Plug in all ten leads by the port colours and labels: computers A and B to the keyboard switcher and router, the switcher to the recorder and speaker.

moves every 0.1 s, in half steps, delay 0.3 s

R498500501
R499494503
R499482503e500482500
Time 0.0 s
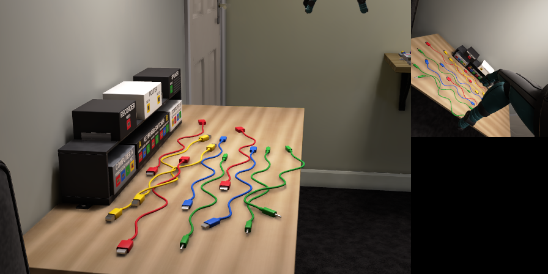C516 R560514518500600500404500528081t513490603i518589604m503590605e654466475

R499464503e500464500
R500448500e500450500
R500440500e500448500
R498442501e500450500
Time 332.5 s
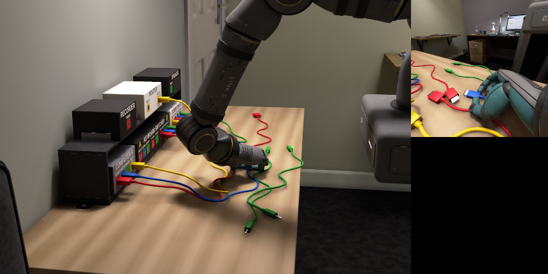C516 R522600541501569572600500499005t515525591i516549592m505537560e534503494

hold
Rt501511495m501500498
hold
Rt501510496i498491495
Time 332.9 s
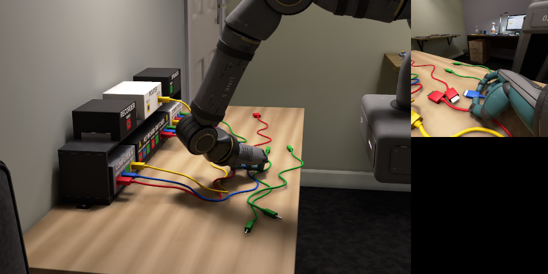C516 R522600541501569572600500499005t515526591i519549592m505538558e534503494

Rt500504499i496499498m500499501
Rt499497499i495507499m500498505
Rt499494501i497510500m500499505
Rt499493501i498510500m500500505
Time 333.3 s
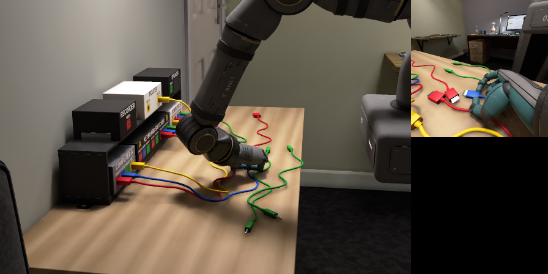C516 R522600541501569572600500499005t515526591i518549592m505538557e534503494

Rt498493500i499505500
Rm500501503
hold
R498504501
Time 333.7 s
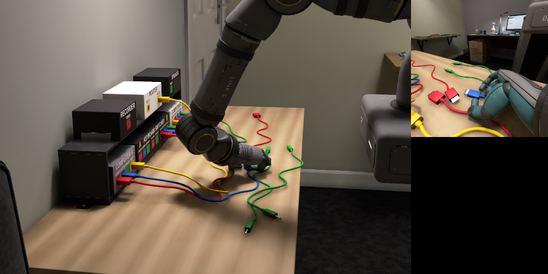C516 R522600541501569572600500499014t515521591i514559592m505536562e534503494

R496506500
Rt499503500i500495500m500501500
Rt500504500i501495500m500500499
Ri501495500
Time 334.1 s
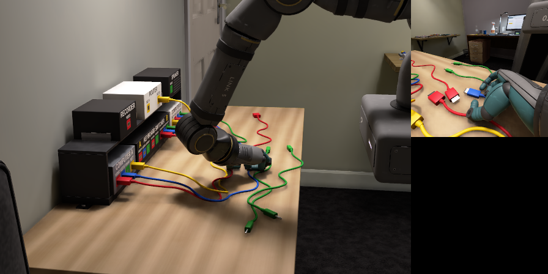C516 R522600541501569572600500499017t515518590i514560591m505537563e534503494

Rt500504500i501495500
Rt499504500i500495500
Ri499500500
Rt499504500
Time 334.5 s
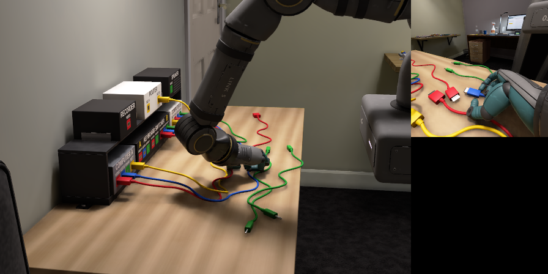C516 R521600541501570572600500499014t515520590i515555592m505538563e534503494

Rt499504500i500502500
Rt499504500
Rt499504500
hold
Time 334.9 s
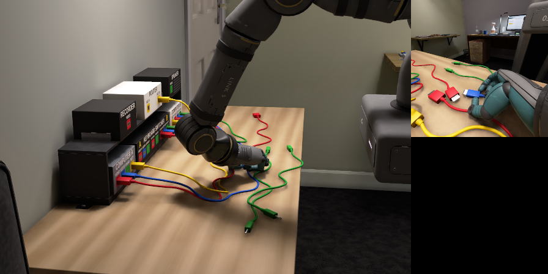C516 R521600541501570572600499499009t515524591i515554592m505537563e534503494

Rt499503500
hold
hold
Rt499499499
